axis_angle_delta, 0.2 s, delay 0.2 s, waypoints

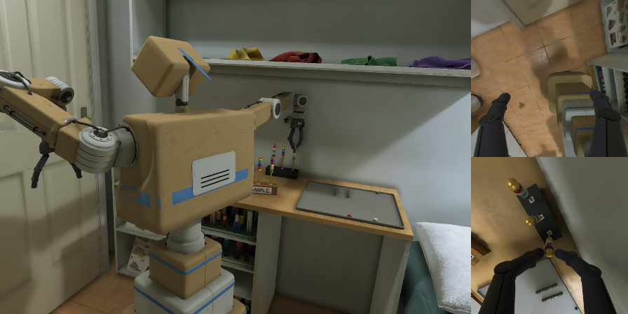R 41 -818 172, 0 1 -100, -21 -98 -1, 16, tips 0 -17 145, 0 16 146. L 409 216 137, 0 0 -100, 0 -100 0, 126, tips 0 75 146, 0 -74 147. Base. Camera -703 688 521, 58 -77 -25, -79 -61 5

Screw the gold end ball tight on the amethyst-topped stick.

right position: 0.0 0.1 0.1; rotation: -0.01 -0.02 1.00 24.1; gripper: 2.2; thumb: 0.0 -0.3 0.1; index: 0.0 0.3 0.1
left position: 0.0 0.0 0.0; rotation: -0.81 -0.58 0.03 0.1
base: 0.0 0.0 0.0
